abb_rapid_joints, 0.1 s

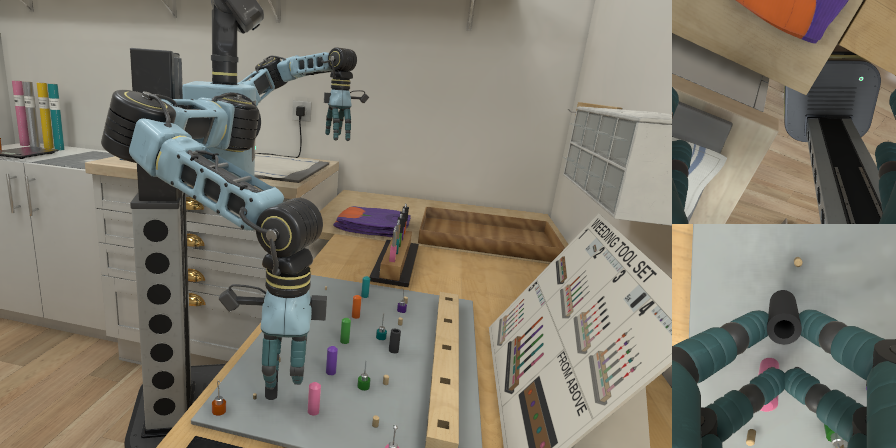R joints 82 127 -102 91 95 -71 -116, 141 -671 59, 0 0 -100, 20 98 0, 12, tips 18 -14 131, 19 14 131, -19 7 127, -19 -6 127. L joints 131 58 -107 115 -63 98 -35, 393 223 299, 0 0 -100, 0 -100 0, 112, tips 19 66 131, 19 -66 131, -19 -66 131, -19 66 131. Torso joints 623. Base. Camera 66 -1250 466, 22 93 -29, 98 -21 6
T_ROB_R: MoveAbsJ [81.8,127.0,-102.2,90.8,95.1,-71.0,-116.2], vmax, fine, tool0;
T_ROB_R: g_MoveTo 11.7;
T_ROB_R: Set_thumb [18.4,-13.7,130.5];
T_ROB_R: Set_index [18.6,14.2,130.7];
T_ROB_R: Set_middle [-18.6,6.5,127.2];
T_ROB_R: Set_ring [-18.6,-6.0,127.3];
T_ROB_L: MoveAbsJ [131.1,58.5,-107.1,115.0,-63.2,98.1,-34.8], vmax, fine, tool0;
T_ROB_L: g_MoveTo 111.7;
T_ROB_L: Set_thumb [18.6,66.1,131.0];
T_ROB_L: Set_index [18.6,-66.1,131.0];
T_ROB_L: Set_middle [-18.6,-66.1,131.0];
T_ROB_L: Set_ring [-18.6,66.1,131.0];
Set_torso [622.9];
Set_base [0.0,0.0,0.0];

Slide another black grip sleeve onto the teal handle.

T_ROB_R: MoveAbsJ [80.9,128.0,-98.8,91.6,95.5,-73.7,-116.2], vmax, fine, tool0;
T_ROB_R: g_MoveTo 0.0;
T_ROB_R: Set_thumb [18.4,-4.5,127.3];
T_ROB_R: Set_index [18.6,-0.7,125.2];
T_ROB_R: Set_middle [-18.6,1.7,125.3];
T_ROB_R: Set_ring [-18.6,-0.5,125.2];
Set_base [-0.1,0.1,0.0];
